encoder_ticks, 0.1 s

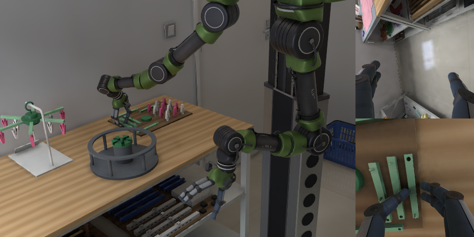R joints 55 42 36 -38 -92 -69, 363 -737 29, 0 0 -100, 95 30 0, 20, tips 0 -19 146, 12 18 147, -12 18 147. L joints 0 -20 130 0 -105 0, 431 220 124, 71 1 -71, -71 0 -71, 126, tips 0 75 145, 12 -74 147, -12 -74 147. Torso joints 695. Base. Camera 967 1251 955, -38 -83 -41, -90 44 -5
2671,2521,2463,1619,1005,1263,20,0,-19,146,12,18,147,-12,18,147,2047,1819,3526,2046,857,2051,126,0,75,145,12,-74,147,-12,-74,147,695,0,0,2048

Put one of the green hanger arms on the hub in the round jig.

2664,2528,2448,1620,1006,1273,20,0,-19,146,12,18,146,-12,18,146,2047,1820,3526,2046,857,2051,126,0,75,145,12,-74,147,-12,-74,147,695,0,0,2048
